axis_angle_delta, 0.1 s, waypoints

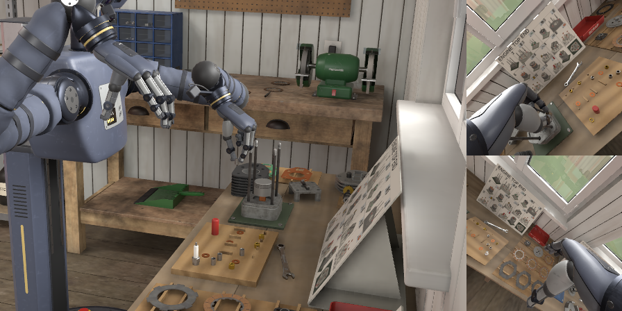R 361 -455 367, 0 0 -100, 100 0 0, 96, tips 15 -12 123, 21 106 124, 4 106 125, -13 107 122, -28 104 102. L 464 -19 176, 0 0 -100, -97 23 0, 0, tips 15 -36 125, 16 -57 126, 6 -44 68, -10 -41 60, -21 -40 54. Base. Camera 721 -1410 608, -18 94 -29, 98 20 4

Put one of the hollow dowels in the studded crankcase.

right position: -0.1 -0.1 0.0
left position: 1.1 5.8 3.4; rotation: 0.01 0.01 1.00 10.7; thumb: 0.1 -0.7 -0.2; index: 0.1 0.7 -0.2; middle: 0.0 0.0 0.1; ring: 0.0 0.0 0.0; little: 0.0 0.0 0.0
base: 0.0 0.0 0.1
